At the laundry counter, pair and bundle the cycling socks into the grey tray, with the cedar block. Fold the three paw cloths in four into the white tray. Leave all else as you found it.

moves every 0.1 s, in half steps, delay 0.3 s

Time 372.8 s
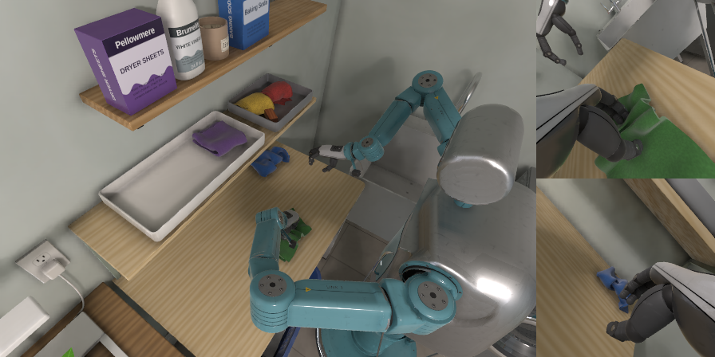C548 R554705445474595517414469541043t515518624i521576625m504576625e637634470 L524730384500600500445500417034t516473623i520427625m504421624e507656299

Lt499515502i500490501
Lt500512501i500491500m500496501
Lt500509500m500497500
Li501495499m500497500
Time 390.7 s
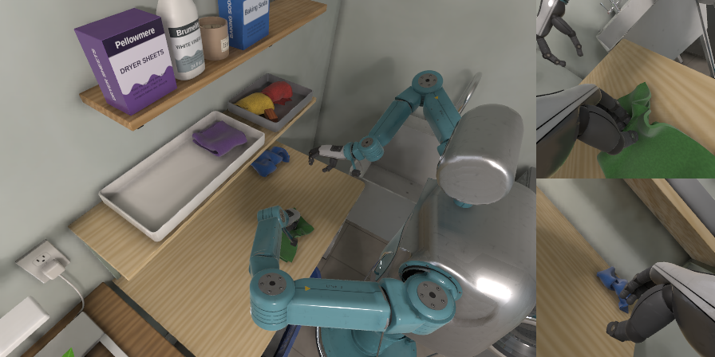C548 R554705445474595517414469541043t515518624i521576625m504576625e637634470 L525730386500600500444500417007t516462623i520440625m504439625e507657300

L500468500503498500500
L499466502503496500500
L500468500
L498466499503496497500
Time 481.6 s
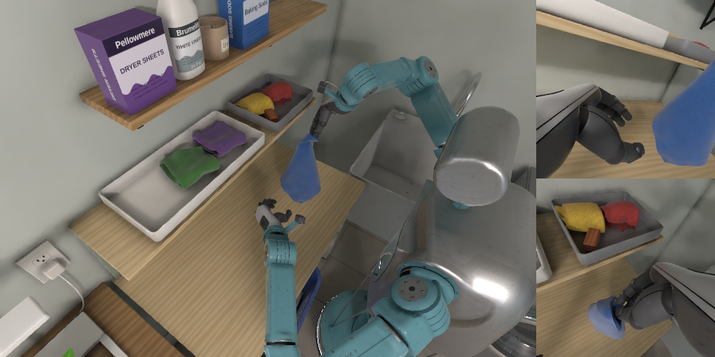C548 R539645420463588470503534594000t514544622i522557625m504555624e613612450 L514686380547553570583499445041t515481624i521425626m504425625e520673260

hold
hold
hold
hold
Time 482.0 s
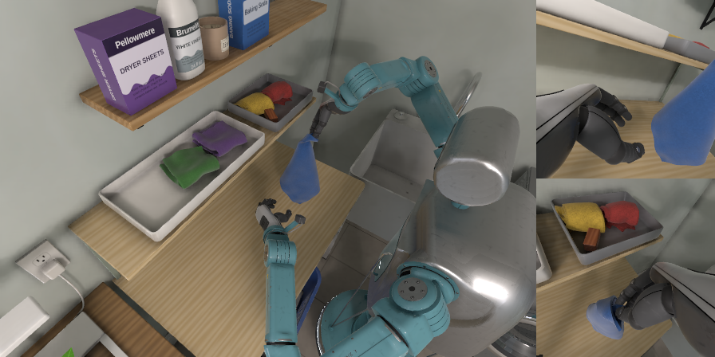C548 R539645420463588470503534594000t514544622i522557625m504555624e613612450 L514686380547553570583499445041t515481624i521425626m504425625e520673260

hold
hold
hold
hold
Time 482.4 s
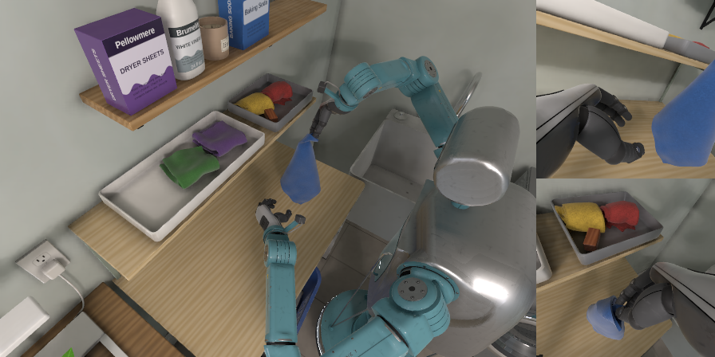C548 R539645420463588470503534594000t514544622i522557625m504555624e613612450 L514686380547553570583499445041t515481624i521425626m504425625e520673260

hold
R500500500500498500500
R500500500502496501500
R500500500504492501500
R501498498507486501500
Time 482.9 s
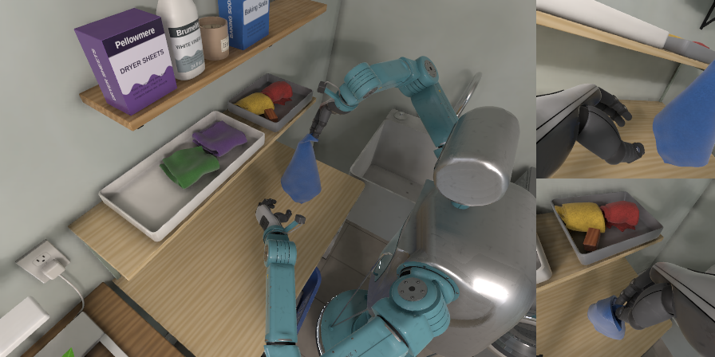C548 R539645419463588469503534594000t514544622i522557625m504555624e613612450 L514686380547553570583499445041t515481624i521425626m504425625e520673260

R501498498509482502500
R501498498510480503500
R500500497512476505500
R500498497513474506500
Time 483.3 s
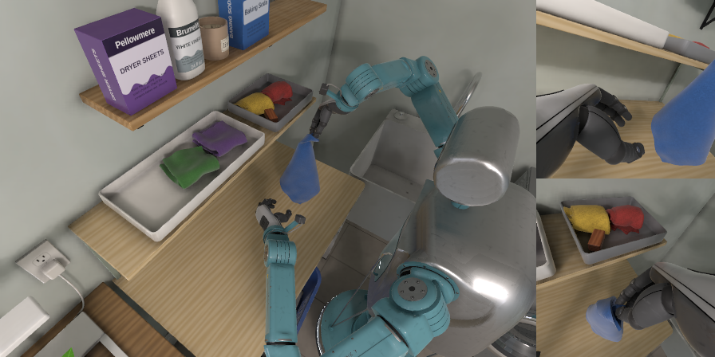C548 R539645419465589470496530595000t514543622i522557625m504555624e614613450 L514686380547553570583499445041t515481624i521425626m504425625e520673260

R503498497515474504500
R503498497515474504500
R501498498515472504500
R501500498513472503500
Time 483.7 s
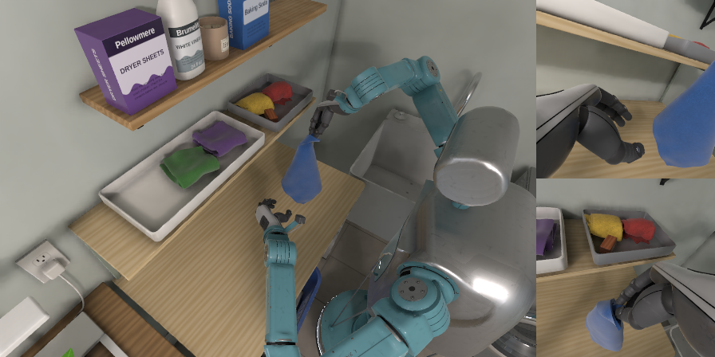C548 R539645419467590472477521595000t514543622i522557625m504554624e616613452 L514686380547553570583499445041t515481624i521425626m504425625e520673260

R501500498513474503500
R501498496513474506500
R501498496513472506500
R501498498515472504500
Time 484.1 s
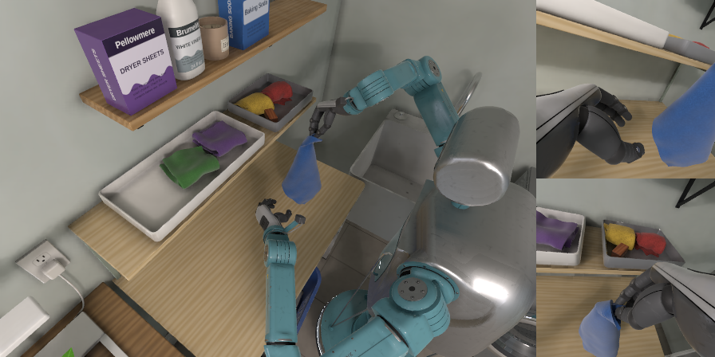C548 R540645419470592475458510590000t515543622i522557625m504554624e618614454 L514686380547553570583499445041t515481624i521425626m504425625e520673260

R501500498513472503500
R503498497513472503500
R503498497513474503500e516502509
R503500497513474503500
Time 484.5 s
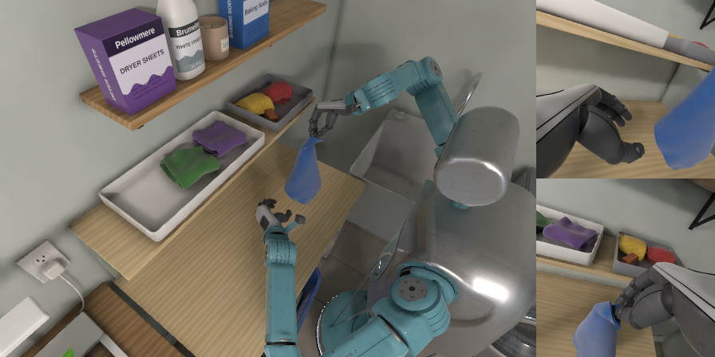C548 R540644418471593479440499580000t515543622i522557625m504554624e621616457 L514686380547553570583499445041t515481624i521425626m504425625e520673260

R501500498513472503500
R501500498512472502500
R500500497512472502500
R501500496513472500500
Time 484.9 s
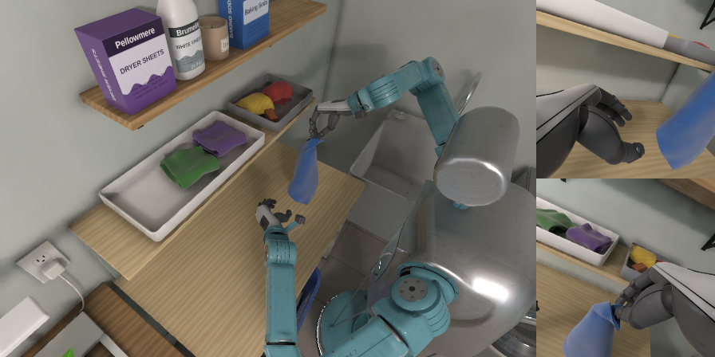C548 R540644418473595483425490566000t515543623i522557625m504554624e624617459 L514686379547553570583499445041t515481624i521425626m504425625e520673260

R503500497513472500500
R501498498512472502500
R501498498512472502500
R503500497511472499500
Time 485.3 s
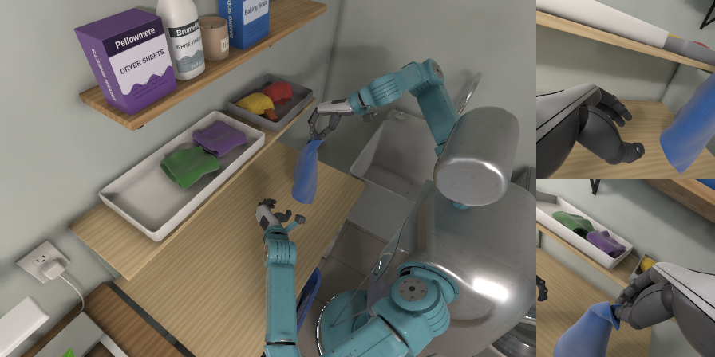C548 R541644417475596487413484547000t515543623i522557625m504554624e626619461 L514686380547553570583499445041t515481624i521425626m504425625e520673260

R503500497511472499500
R500498497512470502500i499487495
R501500498512470502500
R501502498512472502500
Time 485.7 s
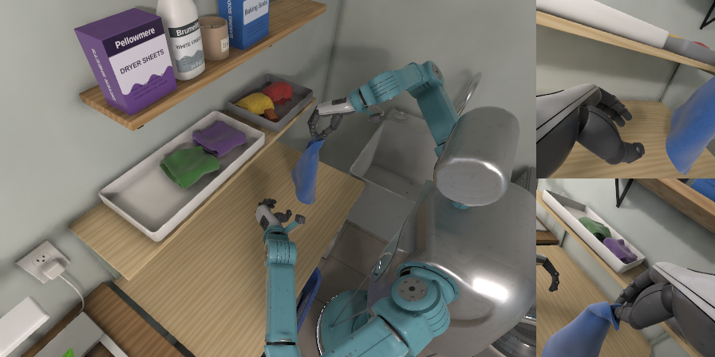C548 R541644417478597490405481526000t515543623i522557625m504554624e627622463 L514686380547553570583499445041t515481624i521425626m504425625e520673260

R501500496512474502500
R503500497510478501500
R501500498508482499500e504498501
R500500500506486500500
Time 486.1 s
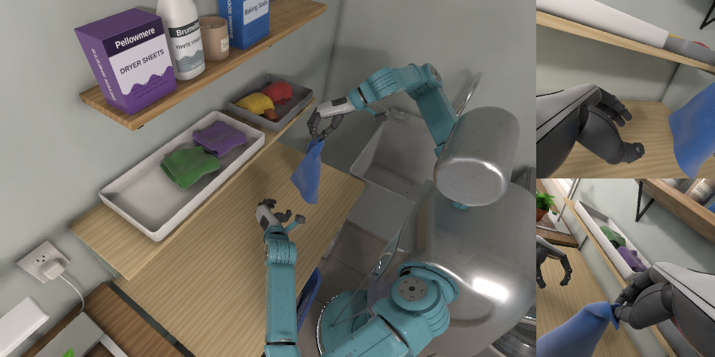C548 R541644416478597494403478503000t516543623i522557625m504554624e628625465 L514686380547553570583499445041t515481624i521425626m504425625e520673260

R500498500504490501500
R501500498503492500500
hold
hold
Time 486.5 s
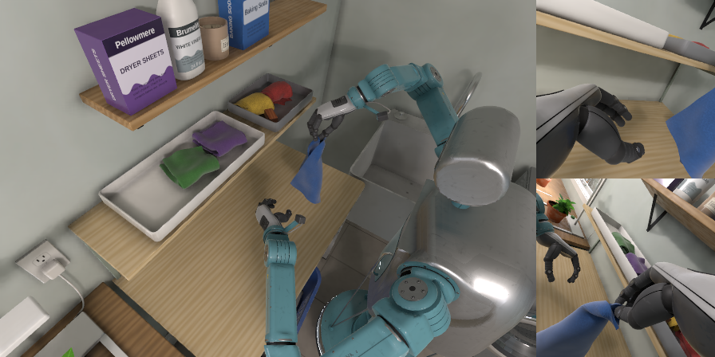C548 R542644416478598497403478490000t516543623i522557625m504554624e629625465 L514686379547553570583499445041t515481624i521425626m504425625e520673260

hold
hold
hold
hold
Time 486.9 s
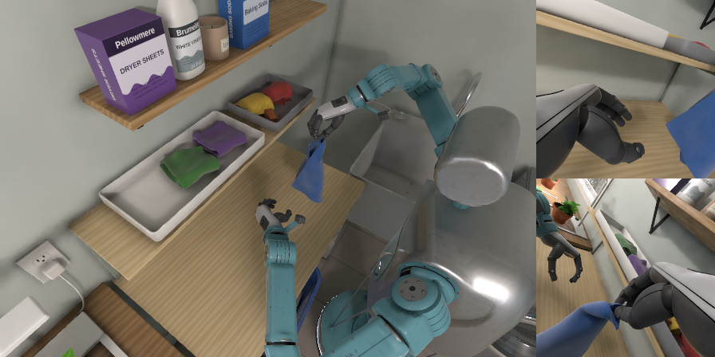C548 R542644416478598498403478487000t516543623i522557625m504554624e629626465 L514686380547553570583499445041t515481624i521425626m504425625e520673260

hold
L502500501500502500500t500499500i500503500m500502500
R501500498502498501500 L503498503499504502500t500498500m500501500
R503500497502496501500 L503498505497508503500t501489498i500508498m500504499
R505500497500494500500 L506498508497512503500t500500501i500502500m500501500
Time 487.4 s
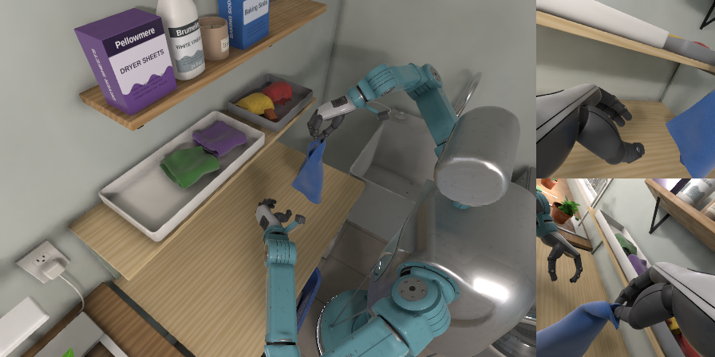C548 R542644416478598498403478487000t516543623i522557625m504554624e629626465 L514686380547553570583499445041t515481624i521425626m504425625e520673260

R504500495501492498500 L510494513496516505500t500493499i500506499m500503499
R505500494503492500500 L511494515493520505500t499502501i500498501m500501501
R506500492503490500500 L513494516492522506500
R509500492502490501500 L514494517492524506500
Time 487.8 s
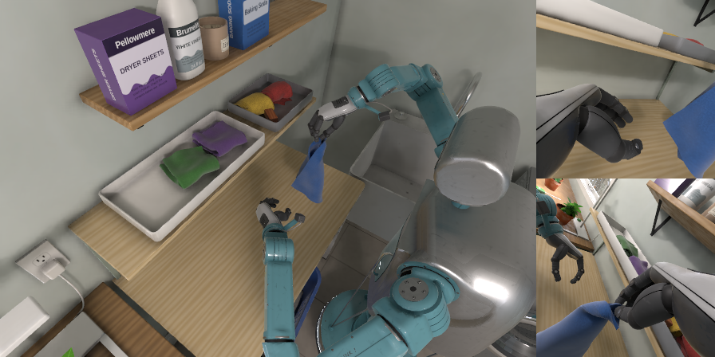C548 R542644415478598498404478484000t516543623i522557625m504554624e629626465 L515686380550555567580500440030t516475623i521431625m504428625e519673262

R509500492502490501500 L514492520492526506500
R508500491503488500500 L514492520494526508500
R508500491503488500500 L516492519494526508500
R508500491503488500500 L517492517493524505500
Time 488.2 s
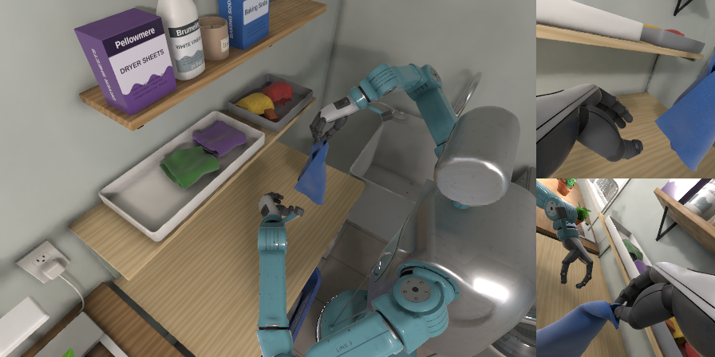C548 R544644414478598498405478477000t516543623i522557625m504554624e629627466 L518685383558561555569499428032t515477624i521430626m504429626e515673268

R509500492503488500500 L516492519493524505500
R509500492503488500500 L516494519494526508500
R509500492502490501500 L516494519494526508500
R509500492502490501500 L516494519492524506500
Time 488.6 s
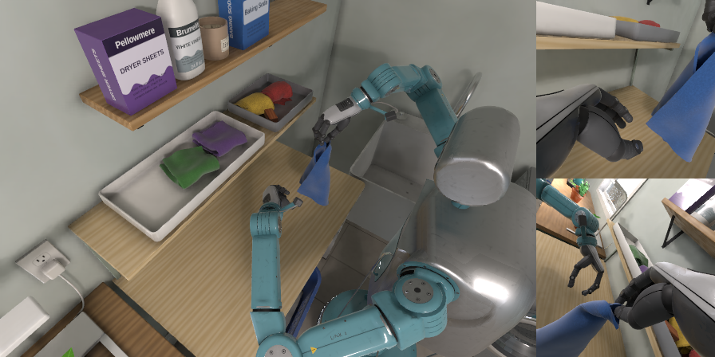C548 R546644412478598498407479469000t516543623i522557625m504554624e629627466 L522684387564566540554498416032t515477624i521430626m504429626e512673278

R508500494503488500500 L516492519492524506500
R506500492503488500500 L516492519494526508500
R508500491503488500500 L517494520494526508500
R508500491503488500500 L517494520492524506500
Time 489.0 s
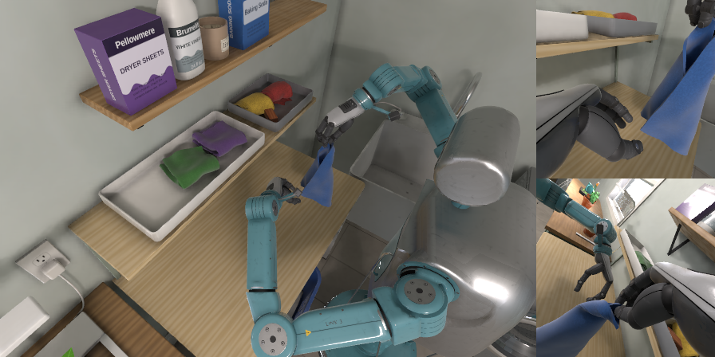C548 R548644410477597498411479461000t516543622i522557625m504554624e630628467 L526682390567571524537496407032t515477624i521430626m504429626e509672288

R509500492503490500500 L516494519492522506500
R506500492502492501500 L513494516495520506500
R505500494500492500500 L511496512496518505500
R504500495501494498500 L511498509496514505500
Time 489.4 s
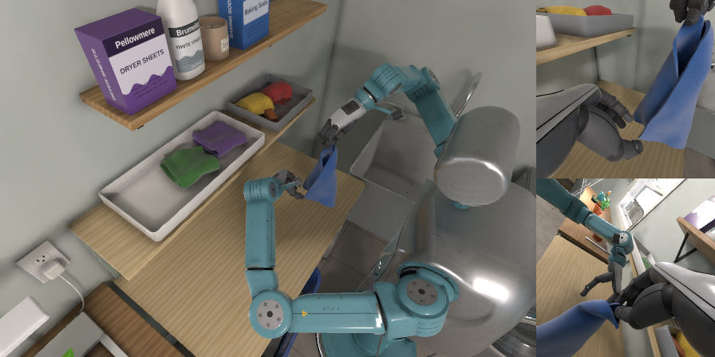C548 R549644408478597499414480452000t516543622i522557625m504554624e629629467 L529681394566575507519492402032t515477624i521430626m504429626e508670299

R503500497501496498500 L506498508497508503500
L503498505499504502500
L502500501499502502500
L500500500
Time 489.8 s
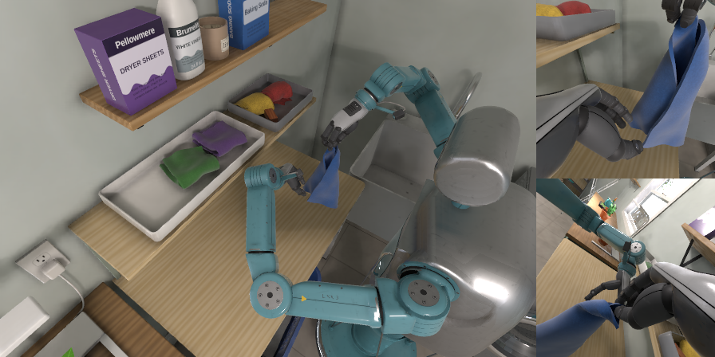C548 R551644407478598498417480447000t516543622i522557625m504554624e629629467 L532680396563577495506489401032t515477624i521430626m504429626e508668308

hold
hold
hold
hold
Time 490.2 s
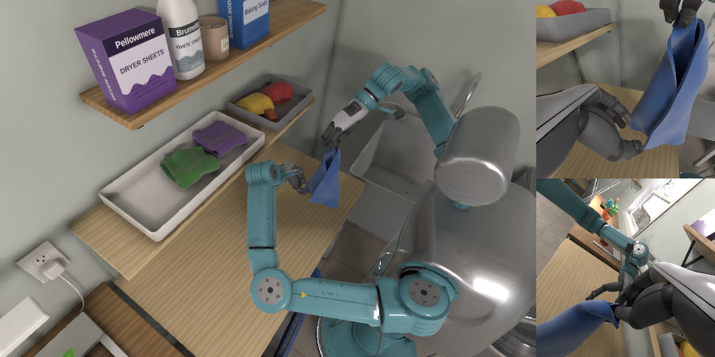C548 R551644407478598498418481447000t516543622i522557625m504554624e629629467 L532680397562578493504488401032t515477624i521430626m504429626e508667309

hold
hold
hold
hold
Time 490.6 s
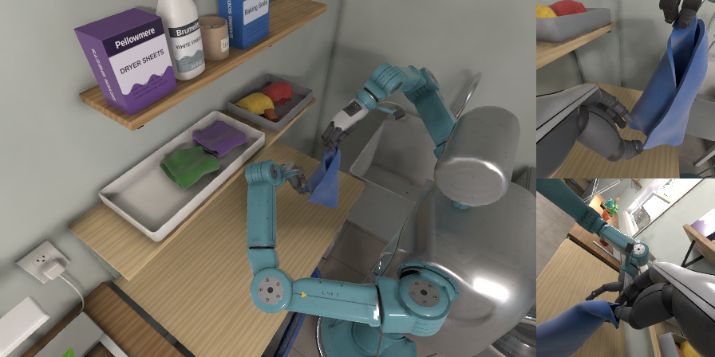C548 R551644407478598498418481447000t516543622i522557625m504554624e629629467 L532680397562578493504488401032t515477624i521430626m504429626e508667309

hold
hold
hold
hold
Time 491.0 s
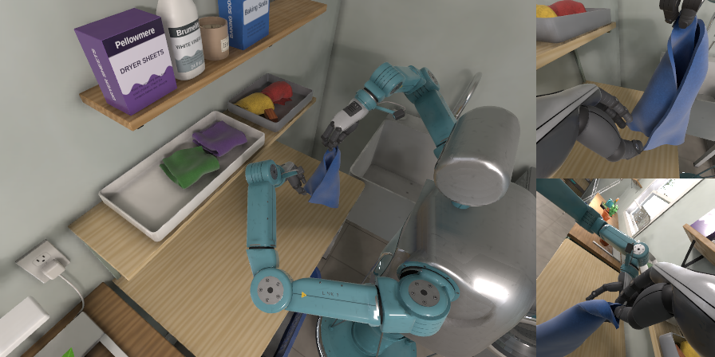C548 R551644407478598498418481447000t516543622i522557625m504554624e629629467 L532680397562578493504488401032t515477624i521430626m504429626e508667309

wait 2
L505504497
L510508495
L516512493
L521518491e499504486
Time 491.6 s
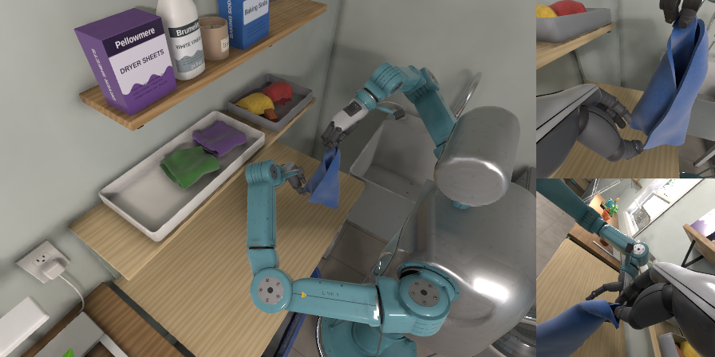C548 R551644407478598498418481447000t516543622i522557625m504554624e629629467 L532680397562578493504488401032t515477624i521430626m504429626e508667309

L525522492
L524524494
L524524497
L520524498t500497500i500504500m500504500
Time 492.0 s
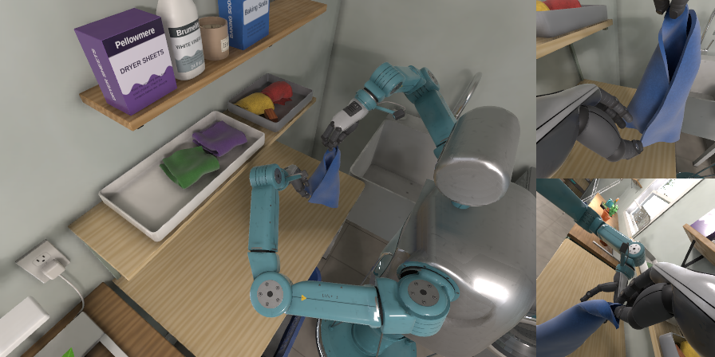C548 R551644407478598498418481447000t516543622i522557625m504554624e629630467 L535683395562578493504488401032t515477624i521430626m504429626e508668307

L514518499t500495500i500506500m500506500
L511514499t500495500
L506508500i500503499m500502499
Lt501492498i500506498m500503498
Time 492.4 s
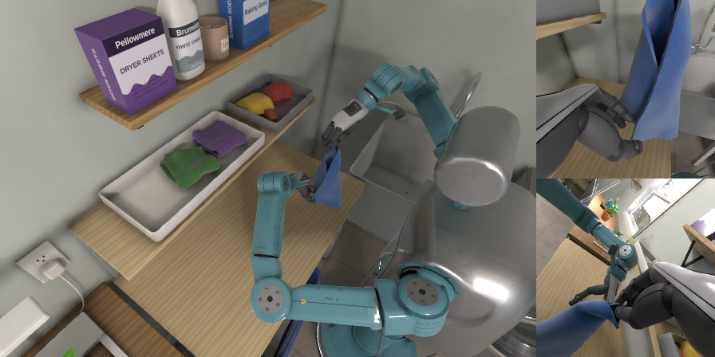C548 R551644407478598498418481447000t516543622i522557625m504554624e629630467 L540688395562578494504488401031t515476624i521430626m504430626e509671305

Lt500499500i499500500m500501500
Lt500497501i500502501m500504501
Lt499499501i500502501
Lt499500500i501500500m500501500
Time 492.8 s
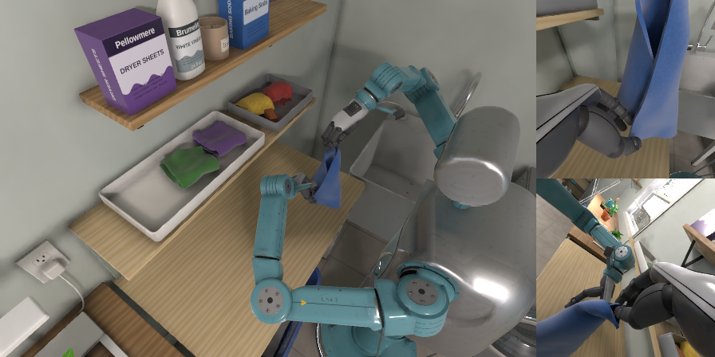C548 R551644407478598498418481447000t516543622i522557625m504554624e629629467 L542690394562578493504488401019t515470624i521437625m504435625e509672305

Lt500494498i500504499m500503499
Lt500497500i500503500m500503500
Lt500496500i500504500m500505500
Lt500498501i500504500m500505500
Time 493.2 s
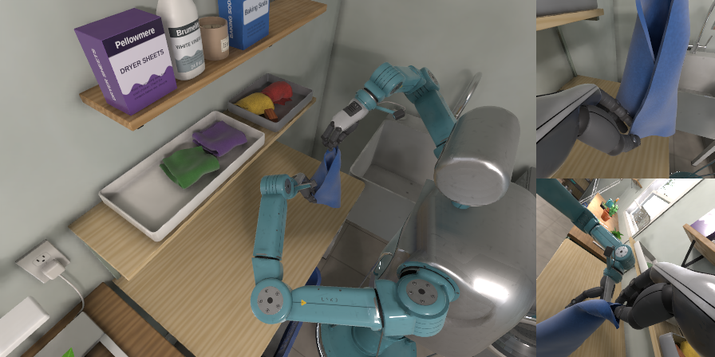C548 R551644407478598498418481447000t516543622i522557625m504554624e629629467 L542690394562578493504488401014t515468625i521439625m504439626e509672305

Lt500496500i500505500m500505500
Lt500496500i500505500m500505500
Lt500495500i500505500m500505500
Lt500494500i500506500m500506500
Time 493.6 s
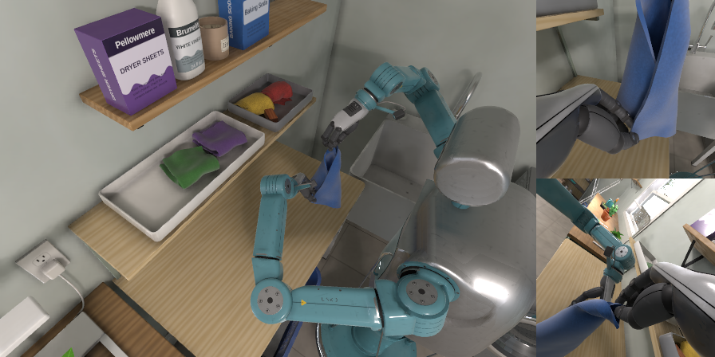C548 R551644407478598498418481447000t516543622i522557625m504554624e629629467 L542690394562578493504488401006t515464624i521443625m504443625e509672305

Lt500492499i500506499m500507499
Lt500494498i499504499m500503498
Lt501485495i499509497m501506497
Lt502477492i498514495m501508496
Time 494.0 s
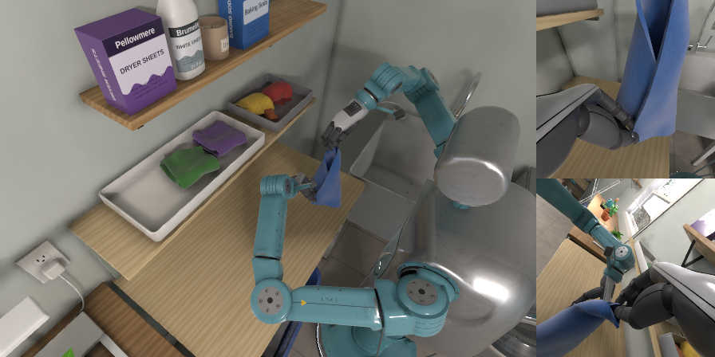C548 R551644407478598498418481447000t516543622i522557625m504554624e629629467 L542690394562578493504488401001t515463626i522447626m504448627e509672305

Lt502474490i498516493m501509495
Lt502474490
hold
Lm500502499
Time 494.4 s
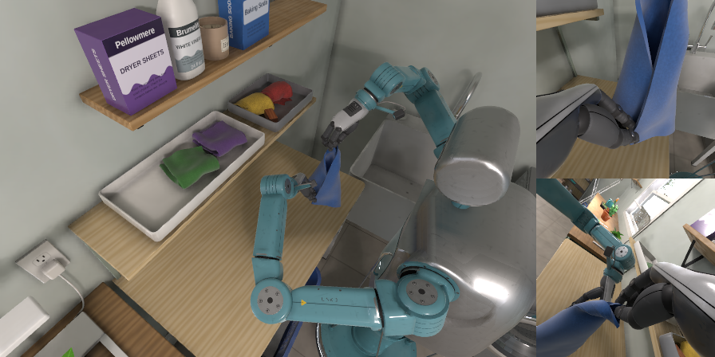C548 R551644407478598498418481447000t516543622i522557625m504554624e629629467 L542690394562578493504488401000t516462626i521448626m504450626e509672305

hold
hold
hold
hold
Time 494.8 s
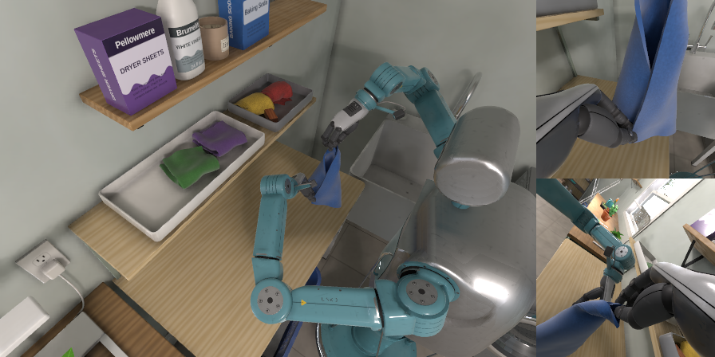C548 R551644407478598498418481447000t516543622i522557625m504554624e629629467 L542690394562578493504488401000t513460625i517447626m505455623e509672305

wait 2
Lt504477491
Lt503484494i503510496m500497500
Lt502499498i503500499m500487502
Lt502510499i503489500m500483503
Lt501512499i502486500m500487501
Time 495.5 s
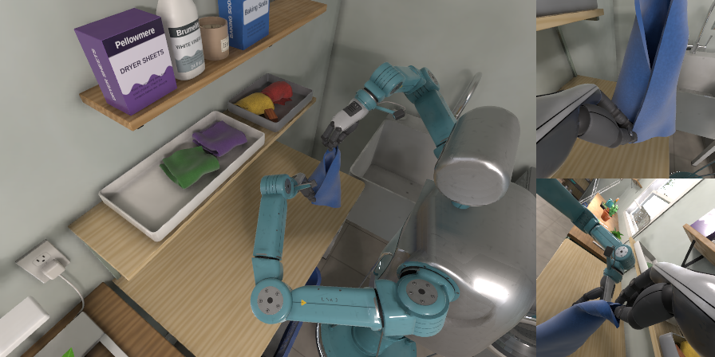C548 R551644407478598498418481447000t516543622i522557625m504554624e629629467 L542690394562578493504488401000t513460625i517447626m505455623e509672305

Lt501511500i502488499m500488501
Lt500505500i501496499m500494500
Lt500501501i500501500m500497501
Lt500499500
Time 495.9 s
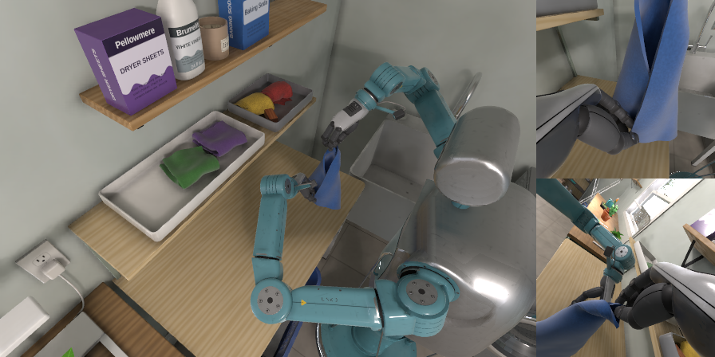C548 R551644407478598498418481447000t516543622i522557625m504554624e629629467 L542690394562578493504488401012t515467624i521439626m504440625e509672305

Lt500499500
L501500498
L504500498
L507502498
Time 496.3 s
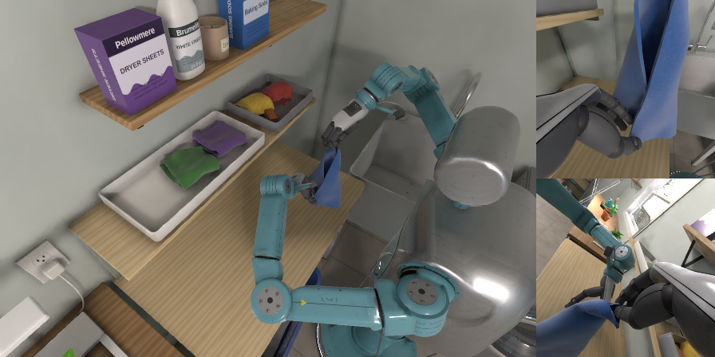C548 R551644407478598498418481447000t516543622i522557625m504554624e629629467 L542690394562578493504488401022t515472624i521435625m504435625e509672305

L510504498
L511504499
L507502498
hold
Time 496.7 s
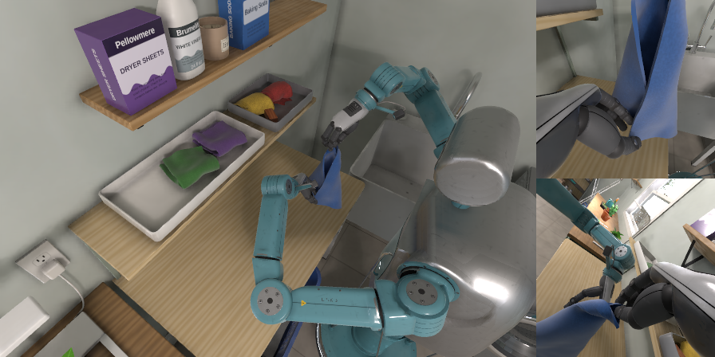C548 R551644407478598498418481447000t516543622i522557625m504554624e629629467 L542690394562578494504488401021t515471624i521435626m504435626e509672304

L500500500
hold
hold
hold
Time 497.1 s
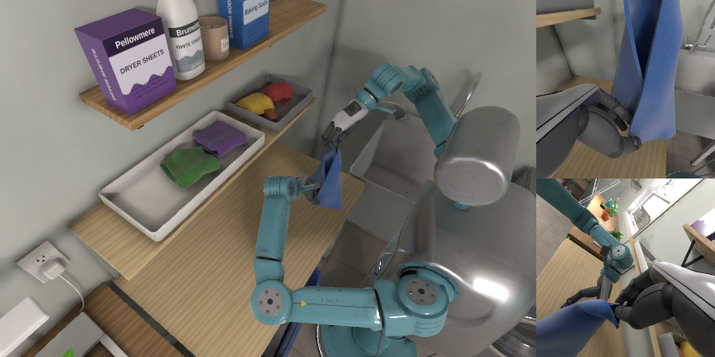C548 R551644407478598498418481447000t516543622i522557625m504554624e629629467 L544690394562578493504488401021t515471624i521435626m504435626e509672304

hold
hold
hold
hold
hold
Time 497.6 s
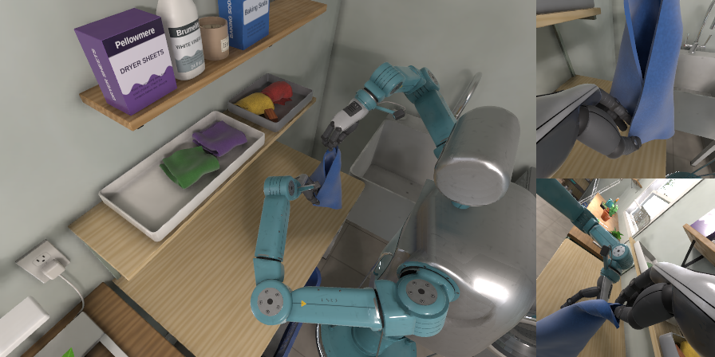C548 R551644407478598498418481447000t516543622i522557625m504554624e629629467 L544690394562578493504488401021t515471624i521435626m504435626e509673304

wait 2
L501500498t500499500i500502500m500502500
L501502496t500498499i500503499m500501499
L502502494t500491498i500506498m500503499
L502500494t500496500i500505500m500505500
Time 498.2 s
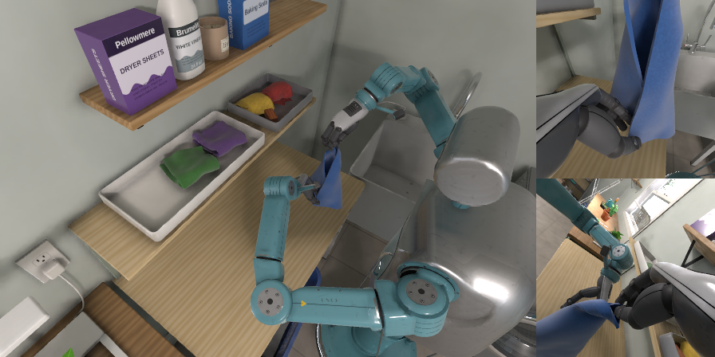C548 R551644407478598498418481447000t516543622i522557625m504554624e629629467 L544690394562578493504488401021t515471624i521435626m504435625e509672304

L503500497i500502501
L503502497t500500501i500502501m500504500
L501502496t500498501i500503500m500504500
L501500496i500501500m499500500
